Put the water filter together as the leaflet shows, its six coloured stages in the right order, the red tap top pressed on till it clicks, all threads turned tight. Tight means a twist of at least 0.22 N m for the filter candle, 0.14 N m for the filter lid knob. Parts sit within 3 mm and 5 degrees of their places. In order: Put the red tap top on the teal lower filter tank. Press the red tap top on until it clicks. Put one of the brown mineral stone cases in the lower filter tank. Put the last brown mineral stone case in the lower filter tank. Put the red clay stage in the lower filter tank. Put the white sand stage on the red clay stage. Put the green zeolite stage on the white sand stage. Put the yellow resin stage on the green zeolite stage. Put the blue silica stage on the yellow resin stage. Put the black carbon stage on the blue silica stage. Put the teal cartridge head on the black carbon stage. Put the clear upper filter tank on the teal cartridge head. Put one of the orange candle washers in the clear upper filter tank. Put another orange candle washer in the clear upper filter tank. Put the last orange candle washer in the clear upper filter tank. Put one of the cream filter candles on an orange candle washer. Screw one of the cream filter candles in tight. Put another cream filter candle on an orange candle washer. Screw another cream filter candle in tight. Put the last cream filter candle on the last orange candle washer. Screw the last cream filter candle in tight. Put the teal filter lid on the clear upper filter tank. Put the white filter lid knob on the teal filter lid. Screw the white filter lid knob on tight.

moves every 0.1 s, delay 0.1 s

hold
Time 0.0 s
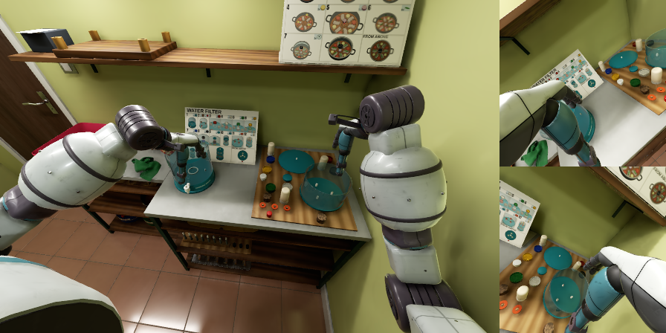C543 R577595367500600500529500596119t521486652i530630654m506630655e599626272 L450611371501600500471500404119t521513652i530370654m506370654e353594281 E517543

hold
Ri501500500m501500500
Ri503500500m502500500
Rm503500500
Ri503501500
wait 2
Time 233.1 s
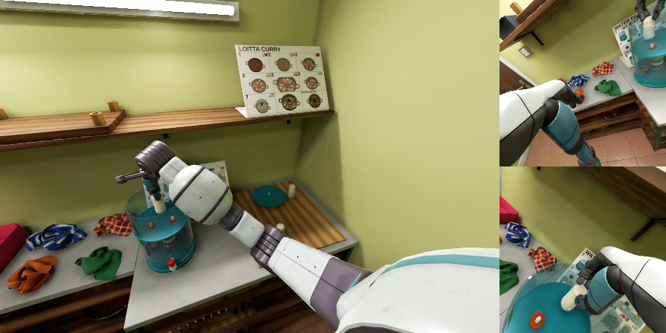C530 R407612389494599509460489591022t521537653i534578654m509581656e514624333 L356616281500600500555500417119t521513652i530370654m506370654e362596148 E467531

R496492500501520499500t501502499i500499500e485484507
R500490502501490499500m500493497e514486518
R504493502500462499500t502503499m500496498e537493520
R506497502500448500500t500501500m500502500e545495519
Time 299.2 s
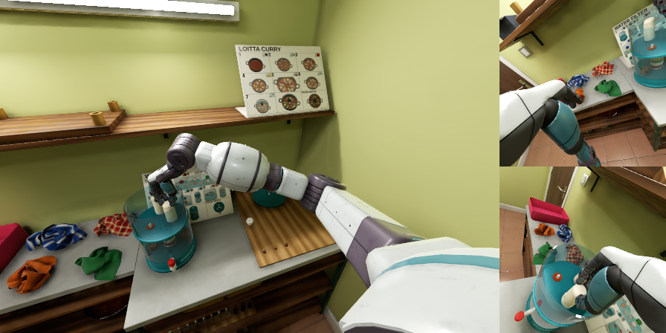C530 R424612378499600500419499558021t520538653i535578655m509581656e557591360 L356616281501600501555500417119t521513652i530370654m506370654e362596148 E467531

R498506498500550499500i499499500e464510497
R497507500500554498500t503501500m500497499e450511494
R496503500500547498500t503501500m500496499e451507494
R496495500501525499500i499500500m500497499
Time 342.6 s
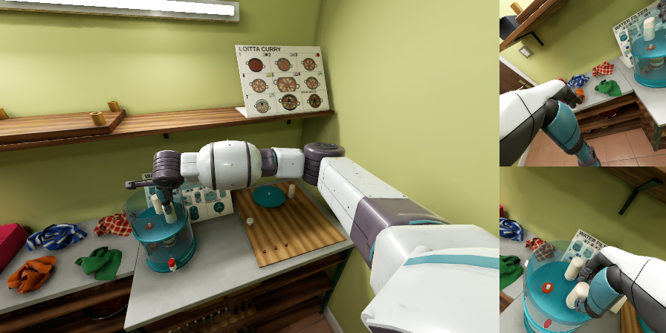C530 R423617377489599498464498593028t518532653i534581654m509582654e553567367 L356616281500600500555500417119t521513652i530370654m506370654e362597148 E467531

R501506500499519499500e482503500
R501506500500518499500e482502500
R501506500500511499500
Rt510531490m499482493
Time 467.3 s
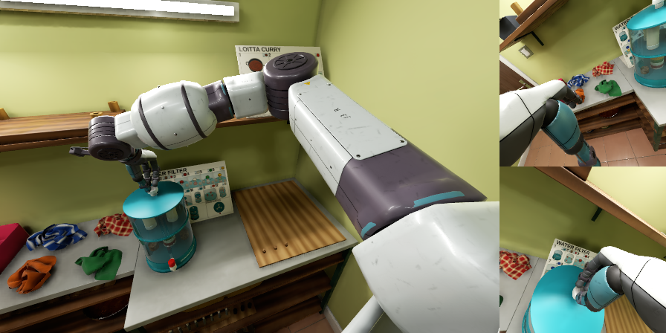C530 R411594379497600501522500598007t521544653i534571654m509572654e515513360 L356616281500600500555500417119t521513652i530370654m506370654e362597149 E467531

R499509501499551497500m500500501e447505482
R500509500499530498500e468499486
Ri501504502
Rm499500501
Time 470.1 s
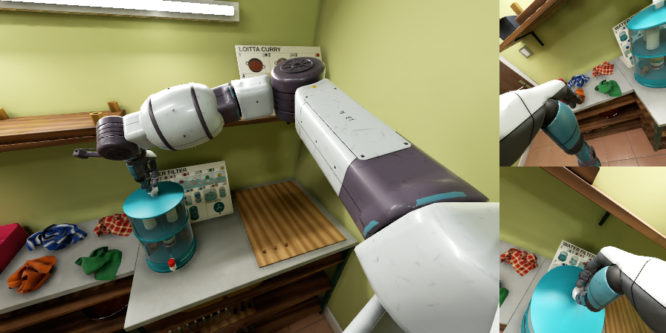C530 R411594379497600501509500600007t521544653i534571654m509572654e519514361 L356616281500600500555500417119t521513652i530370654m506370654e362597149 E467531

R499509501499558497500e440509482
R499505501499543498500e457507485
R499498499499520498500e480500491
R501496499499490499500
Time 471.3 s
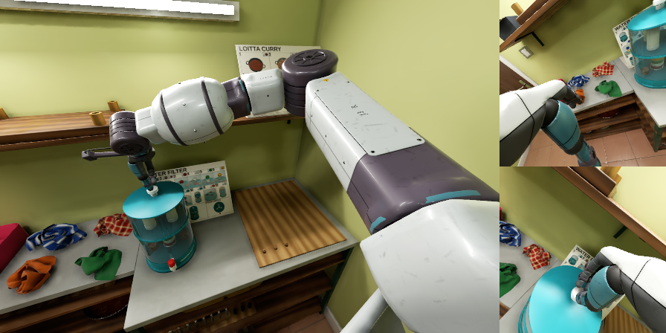C531 R412593378501600501442500581008t521544653i534572655m509572655e541512363 L356616281501600501555500417119t521513652i530370654m506370654e362596148 E467531

R501507500499474502500e515492498
R499509500e505499500
R499510500e500504501
R500508501499503500500m501500500e499507502
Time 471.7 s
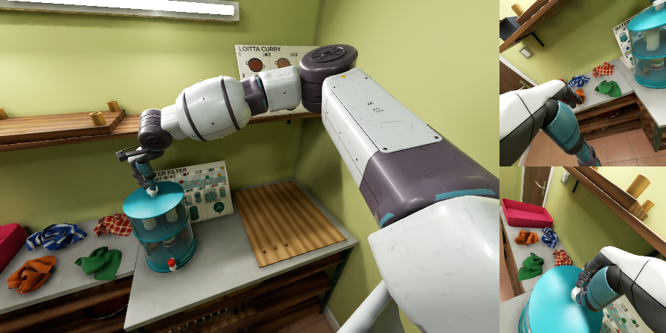C530 R412594379499600502419498559007t521544653i534572655m508571654e545509363 L356616281500600501555500417119t521513652i530370654m506370654e362597148 E467531

R501507499499517500500e492504501
R502508498499533500500
R501508496499542499500m500501502
R499508496499550499500e452493492
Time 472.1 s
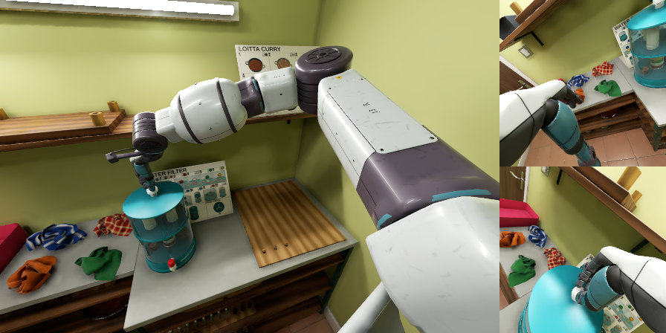C531 R412595379499600501443498582007t522545653i534572655m509572653e537509362 L355616281500600500555500417119t521513652i530370654m506370654e362597148 E467531

R497508497499556499500i500499499e441494488
R496508498499558499500m500501503e437500486
R496507498499559499500t500500501i500499499m501502503e438508485
R497507500500559499500t500500501m501503504e442516485
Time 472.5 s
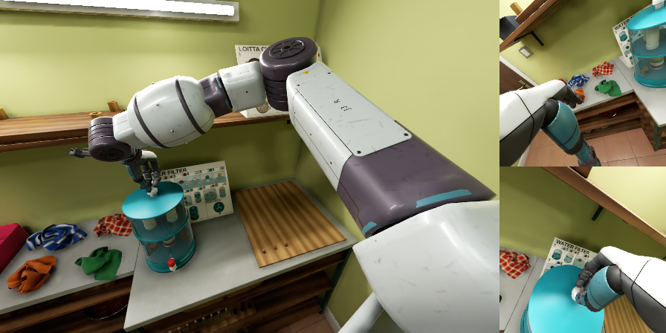C530 R411595379498600500522500598006t522544653i534572655m509569653e513508357 L356616281500600500555500417119t521513652i530370654m506370654e362597149 E467531

R497507501500551499500m501504504e452519487
R498507501500529499500m501505504e472513493
R498508501500510499500m501506504
Rm501507504
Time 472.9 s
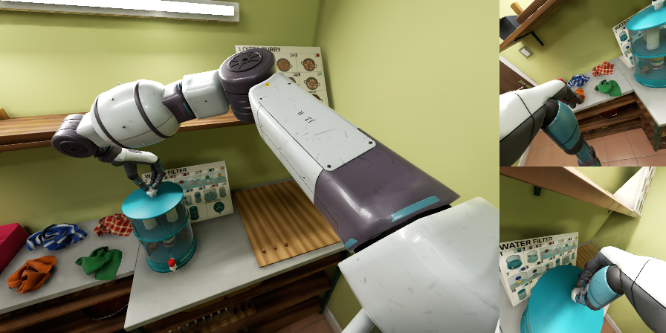C530 R411595379499600501572500569006t521544654i534572654m509569653e501512353 L356616281501600500555500417119t521513652i530370654m506370654e362597149 E467531

Rt500501499
R499506501m500508504
R499500501m500509504
R499495501500493501500i500500501m500509505
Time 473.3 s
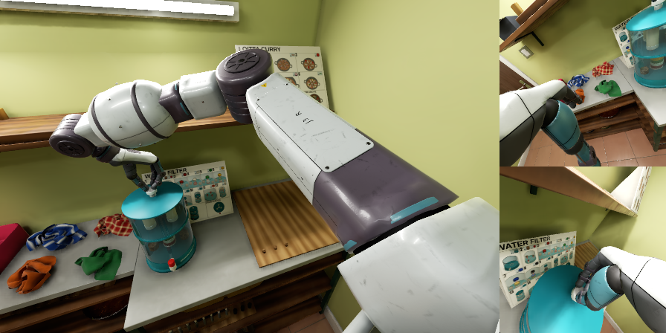C530 R411594379500600500572500569005t521545653i534572654m509569654e501512353 L356616281500600501555500417119t521513652i530370654m506370654e362597148 E467531

R500495501500471501500t500499500m501509504e525486506
R502497500501451501500e543483511
R504499499500444501500m500500499
R504499499500442501500i500500499m500495497e559495515
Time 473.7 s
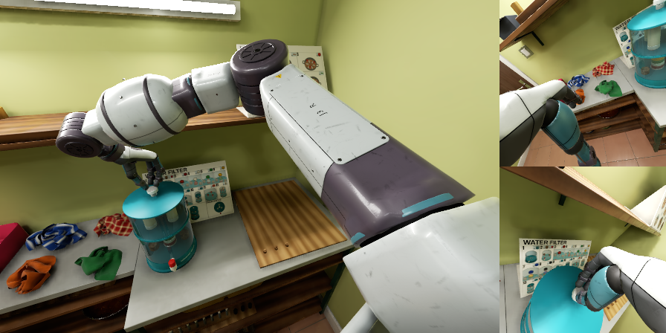C531 R411593378500600501530499595011t521544653i534572655m510578658e517507357 L356616281501600501555500417119t521513652i530370654m506370654e362596148 E467531

R502500500500442501500m500494497e561500514
R501500500500444501500m500496498
R501502501499451501500e549514511
R501500502499457502500e537506505
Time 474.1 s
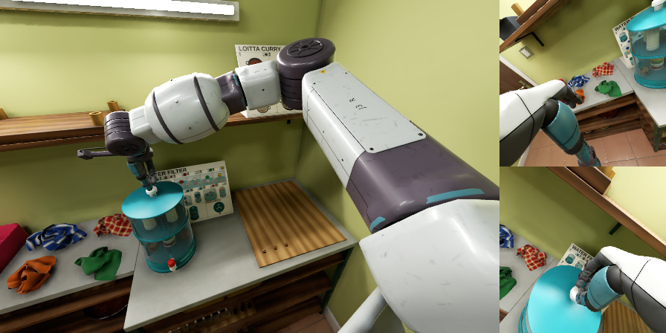C530 R412593378501600501449499586008t521544653i534572654m509572655e539509362 L356616281501600501555500417119t521513652i530370654m506370654e362596148 E467531

R501501501499466502500
R500509500499482501500e512508503
R499513500
R499509501i500500501
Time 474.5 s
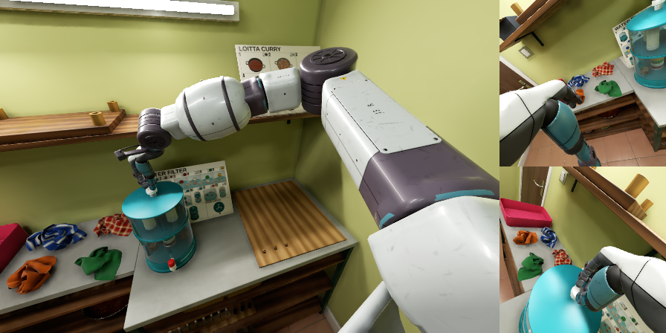C531 R412594379500600501419499559007t521544653i534571654m509572654e545510363 L355616281500600501555500417119t521513652i530370654m506370654e362596148 E467531

R500508500499507500500e499510503
R501509498499523500500i500502502e492520506
R502509498499537499500i500503501e478514503
R501509498499547499500i500504501e461501497
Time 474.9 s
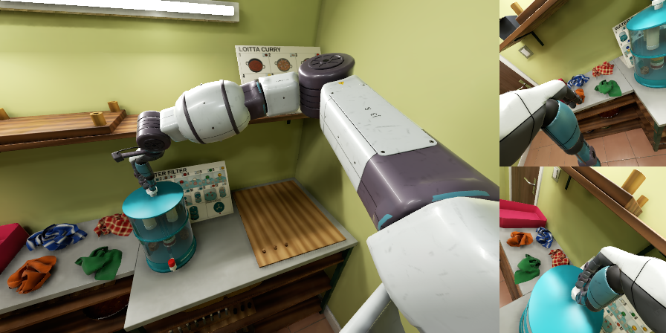C530 R411594379498600501435498576006t521544653i533569654m509572654e541515365 L355616281500600500555500417119t521513652i530370654m506370654e362597148 E467531

R498510498499554498500m499500500e446495492
R497510499500557498500e437498489
R497510500499558497500i501503501e434499485
R498509501499559498500m500499501e436503482
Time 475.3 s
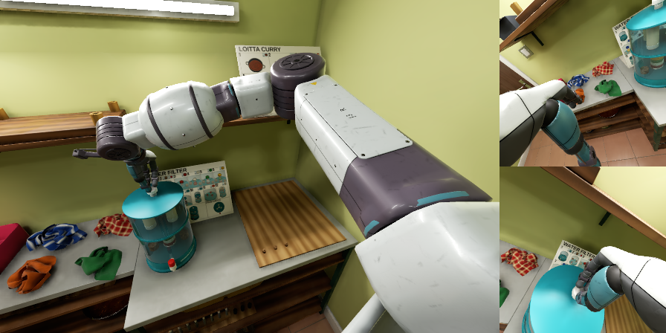C530 R411594378497600501508499600007t521544653i533571654m509572654e518512360 L356616281500600500555500417119t521513652i530370654m506370654e362597149 E467531

R499509502499559498500e442513483
R500505501499543498500e459514488
R500498501499520498500i501505502
R500495500500490499500i501505502
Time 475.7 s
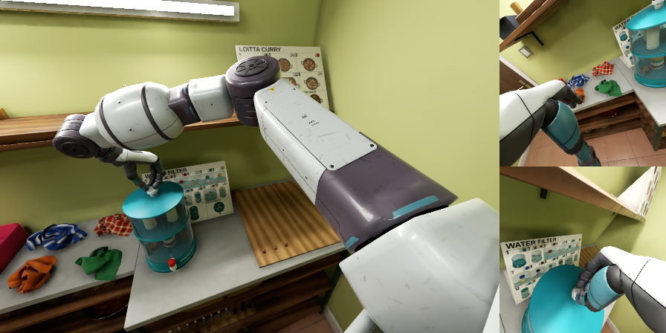C530 R411594379499600501571500570006t521544653i533570654m509571654e503515355 L356617281501600500555500417119t521513652i530370654m506370654e362597148 E467531

R501496500500462500500i501504501m501501500e531485508
R503497499500447500500i500499499e549490514
R504499499500443500500i499497499
R503500500500442501500e562503516
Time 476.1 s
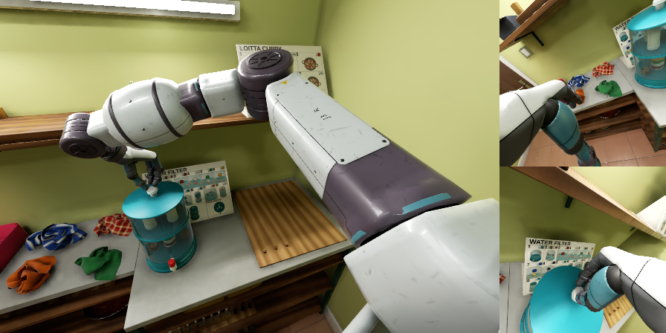C530 R411593378501600500521499598008t521544653i534574655m510572655e520512360 L356616281500600501555500417119t521513652i530370654m506370654e362596148 E467531

R502501501500442501500
R501501501499446501500m499500500e557512512
R501500501499451501500e546506507
R501500501499457502500e532490499
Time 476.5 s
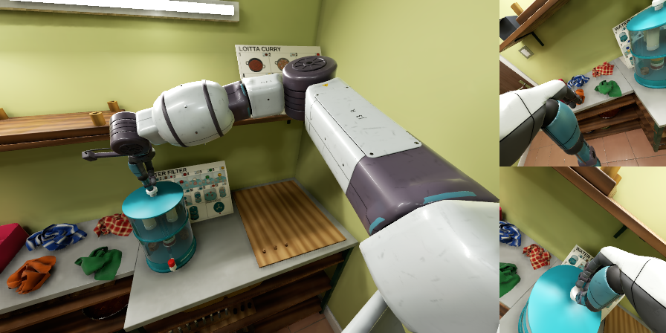C531 R412593378501600501442500582007t521544653i533572655m509572655e542514364 L356616281501600501555500417119t521513652i530370654m506370654e362596148 E467531

R500505501499474502500e516487497
R500510500499491502500e503492497
R500514500e499499500
R500509500499503500500
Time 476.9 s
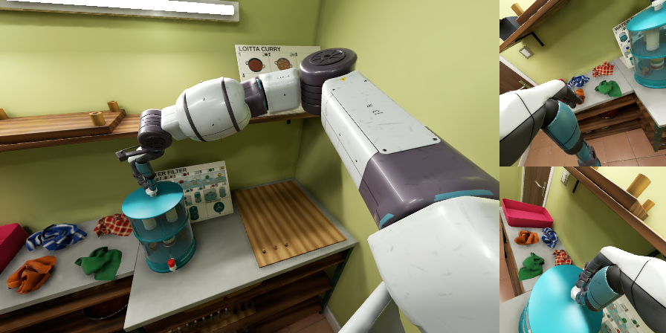C530 R412594379499600502419498559007t521544653i533571654m509572655e545510364 L355616281500600501555500417119t521513652i530370654m506370654e362597149 E467531

R501509500499517499500m501500500
R502509498499531499500i501503501
R501509497499539499500i501503501e468491494
R500509498499547498500i501503501e454489491
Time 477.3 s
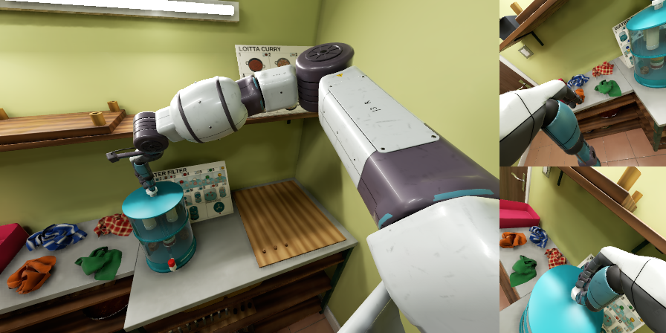C530 R412594378498600501441498581007t521544653i533571654m509572654e538507362 L356616281500600500555500417119t521513652i530370654m506370654e362597148 E467531

R498509498499554498500e441493488
R498509499499558498500e436500486
R497509499499559498500e436507484
R498509501499559498500m499500501e439515485
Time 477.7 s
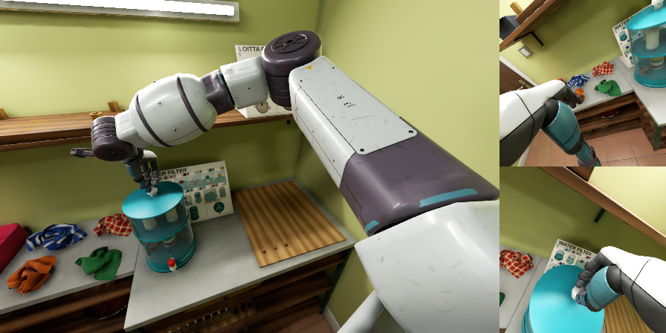C530 R411594379497600501517500598007t521544653i534571654m510572654e514505356 L356616281500600500555500417119t521513652i530370654m506370654e362596149 E467531

R498509501499554498500e448520487
R499509500499534498500i501504502
Ri501505502
R500509500499502499500i501506502m500501501
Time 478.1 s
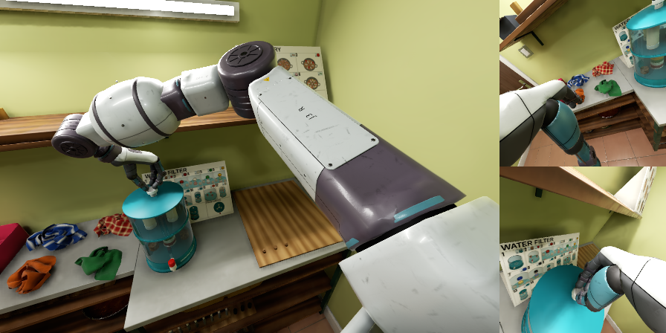C530 R411594379499600501572500569006t521544653i533569654m509571654e501509352 L356616281500600500555500417119t521513652i530370654m506370654e362596148 E467531

Rm500501501
Ri501507502
hold
R500505500i502507502m500502501
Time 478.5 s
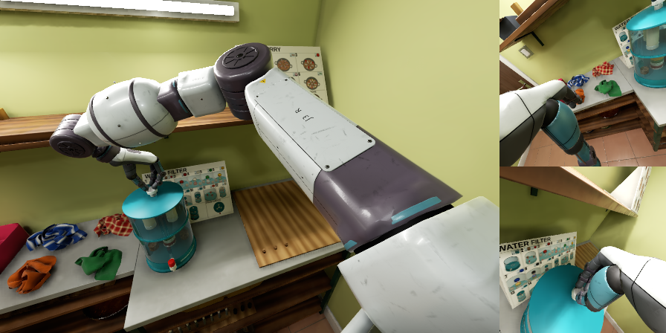C530 R411594379499600501572499569006t521544653i533570654m509571654e500510352 L356616281500600501555500417119t521513652i530370654m506370654e362597149 E467531

R500498500
R500496500499485500500i502507502m501502501
R501496501500462500500e533484508
R503497500500448501500i499497499m500499499e548482511
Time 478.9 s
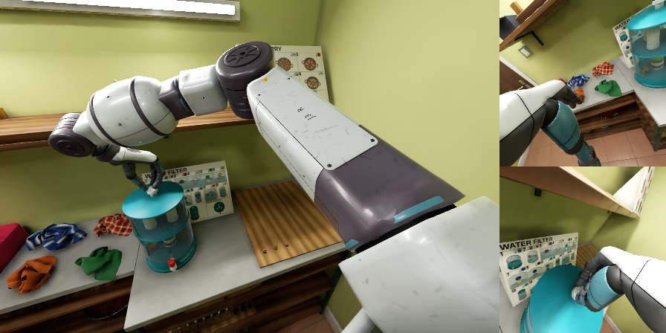C531 R411594378500600500559500581010t521544653i535577656m509573655e508506353 L356616280501600501555500417119t521513652i530370654m506370654e363596148 E467531

R504498499500443501500i498495499m500499499
R503499499500442501500e560498516
R502501500499442501500e561505515
R500501501499446501500
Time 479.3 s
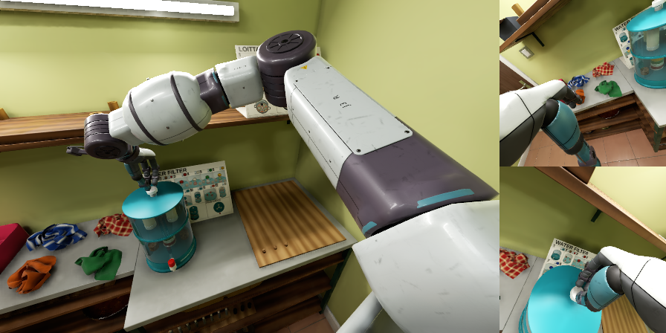C530 R411593378501600501478499598008t521544653i533572655m509572654e530505360 L356616281500600501555500417119t521513652i530370654m506370654e362596148 E467531

R500498502500454502500e545510509
R501502501500459502500e533506505
R501505500499472502500
R500508501499488501500
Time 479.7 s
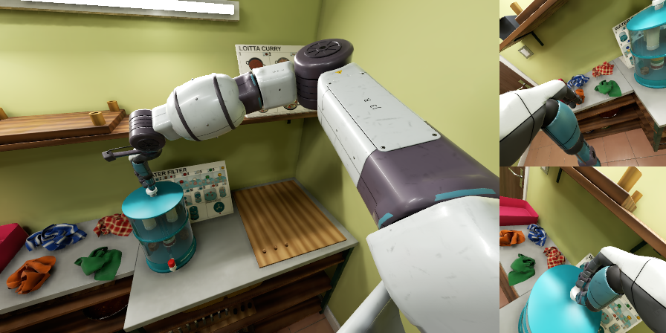C531 R412593378500600502423499563007t521544653i533572655m509572654e544508362 L356616281500600501555500417119t521513652i530370654m506370654e362596148 E467531

R499512500
R499509500499501500500
R500509499499513500500i501501500e496515505
R502509498499530499500e486517505
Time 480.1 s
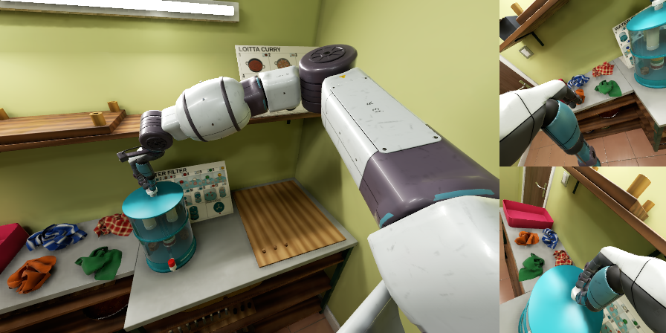C530 R411595379499600501421498561006t521544653i533570654m509572654e544511364 L355616281500600501555500417119t521513652i530370654m506370654e362597149 E467531

R502509498499542499500i501503501e471507500
R500509498499550499500e455497494
R498509499499556498500e442495490
R498509499499558497500m499500501e435500487
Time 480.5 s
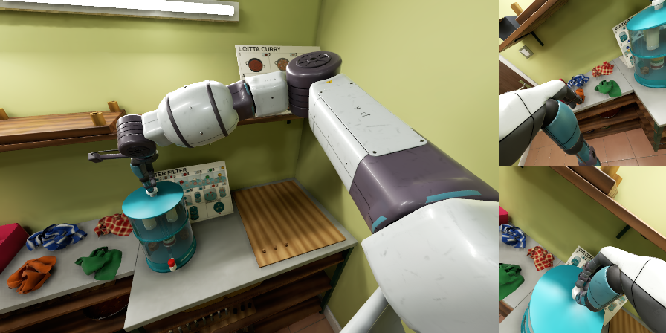C530 R411595378497600500474499597007t521544653i534571654m509572654e528511362 L355616281500600500555500417119t521513652i530370654m506370654e362597149 E467531

R498510500499558497500e434501483
R498509501499559498500i500502501e437505482
R499508502499555498500m500500501e447514485
R500502501499534498500
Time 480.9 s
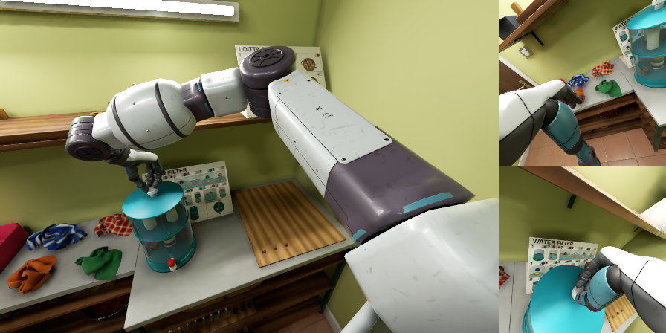C530 R411594379498600501557501582006t521544653i533570654m508571654e505512355 L356616281500600500555500417119t521513652i530370654m506370654e362597149 E467531

R500496500500508498500i501504501
R502496500500479499500i501504501
R502496500500455500500i501502501
R503497499500444500500i500499500
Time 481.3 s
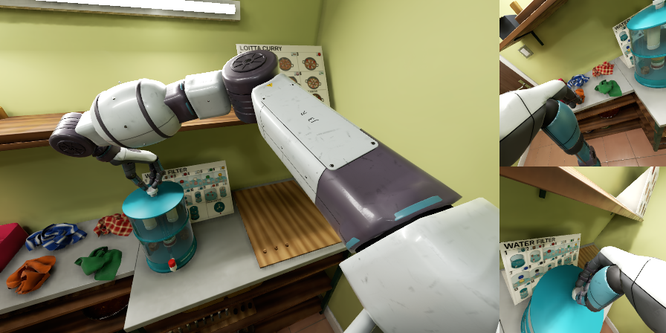C531 R411593378500600500553500585008t521544653i534574655m509571655e511510356 L356616280501600501555500417119t521513652i530370654m506370654e363596148 E467531

R503499499500442501500
R502501500500442501500i499498499e562503515
R502501501500443501500e560506512
R501500501500448501500m500500499
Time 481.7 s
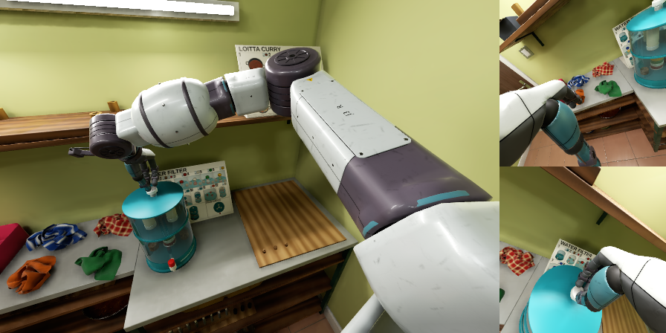C531 R411593378501600501470499595007t521544653i534572655m509571655e534511363 L356616281500600501555500417119t521513652i530370654m506370654e362596148 E467531

R501500501499453502500e540501504
R501503501499463502500e524488498
R500507501499481502500
R499511500499495501500
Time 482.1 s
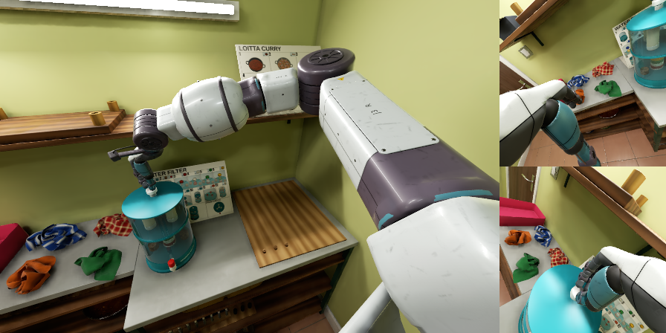C531 R412594379500600502420499560007t521544653i533572654m509571654e545510363 L355616281500600501555500417119t521513652i530370654m506370654e362596148 E467531

R500509501
R501509500499509500500e497508503
R502509499499525499500i501502501e487510503
R502509498499538499500e474503499
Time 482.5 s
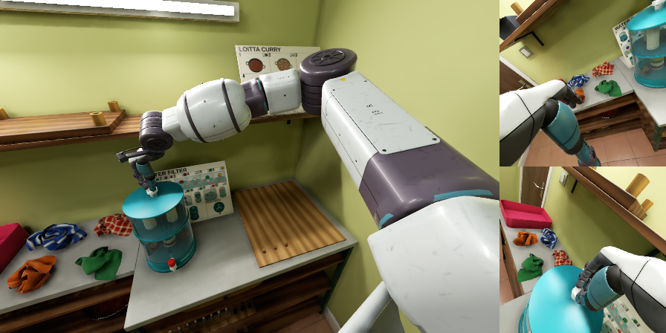C530 R412595379498600501426498567006t521544653i533570654m509572654e543512364 L356616281501600500555500417119t521513652i530370654m506370654e362597148 E467531

R500509498499548499500i501502501m501500501e459495494
R499509499499555498500i500502501e444494491
R498509499499558498500e437498488
R497509500499558498500i500502501m500501501e436505486
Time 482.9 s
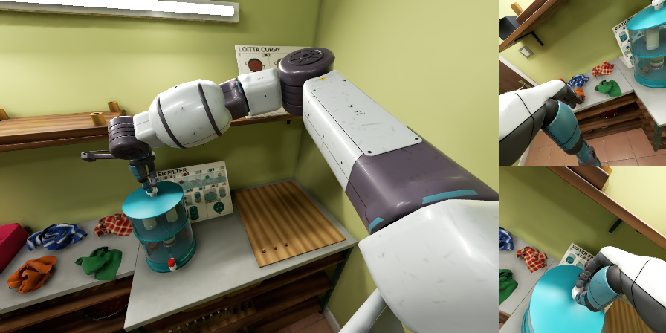C530 R411594378497600501489499599006t521544653i534571654m509571654e524510361 L356616281500600500555500417119t521513652i530370654m506370654e362597149 E467531

R498509501499558497500m500502501e438512485
R499509502499558497500e443518485
R500509501499541498500e461517490
R500509500499518498500i500504502m500503502
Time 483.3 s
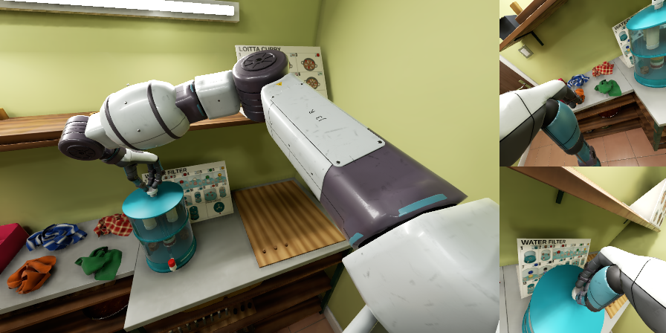C530 R411595379498600501567500575006t521544653i534570654m509571654e503514355 L356616281500600500555500417119t521513652i530370654m506370654e362597149 E467531

hold
Ri500505502
Ri500506502m500503501
Rm500504501
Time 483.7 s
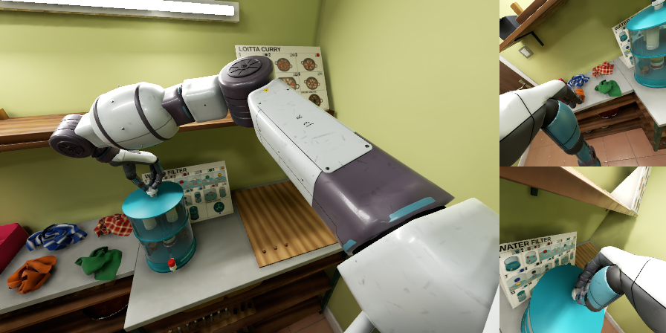C530 R410595379499600501572500569006t521544653i533570654m509570654e501515354 L355616281500600501555500417119t521513652i530370654m506370654e362597149 E467531

R501507500
R501501500i501506502
R501496500499491500500i501506502
R501496500500469500500e527486507
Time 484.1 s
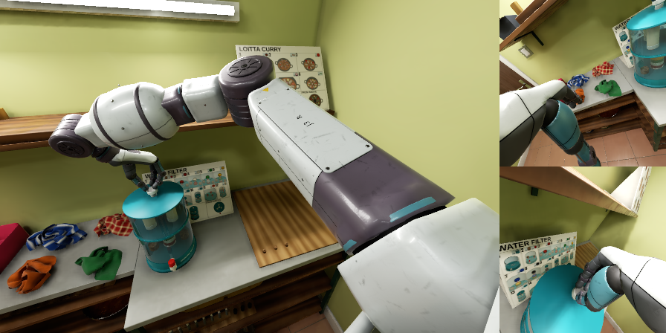C530 R411594378500600501571500571008t521544653i533571655m509574655e503514355 L356616281501600501555500417119t521513652i530370654m506370654e362596148 E467531

R502497500500451501500i501502500m500498499e544483511
R504499499500444501500i500497498
R504499499500442501500i500496498e560496515
R502501500499442500500m500499500e561502514
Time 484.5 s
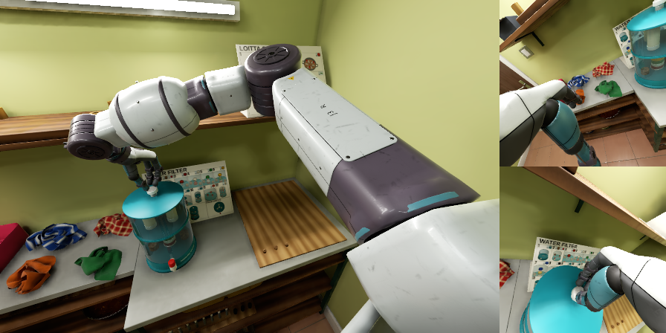C530 R411593378500600501507499600008t521544653i534574655m509573654e524509360 L356615281500600501555501417119t521513652i530370654m506370654e362596148 E467531

R501501501499444501500
R500500502499449502500e550511509
R501501502500454502500e535494501
R501504501500469502500e518488497
